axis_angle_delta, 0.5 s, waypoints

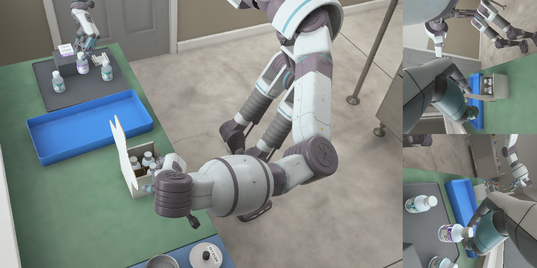R 693 -386 170, 54 20 -81, -35 94 0, 9, tips 21 36 153, 24 78 155, 9 54 83. L 735 418 301, 34 -55 -76, 80 60 -7, 20, tips 22 -30 153, 23 -86 155, 9 -54 93. Base. Camera 1002 1073 1234, -36 -58 -73, -87 48 5

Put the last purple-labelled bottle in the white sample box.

right position: -0.8 8.1 4.9; rotation: -0.03 0.08 1.00 3.0; gripper: 0.0; thumb: 0.2 1.3 -0.3; index: 0.2 -1.3 -0.4; middle: 0.0 0.2 -0.4
left position: 0.0 0.0 0.0; gripper: 2.0; thumb: 0.0 0.0 0.1; index: 0.0 0.0 0.0; middle: 0.0 0.0 0.1
base: 0.0 0.0 0.0
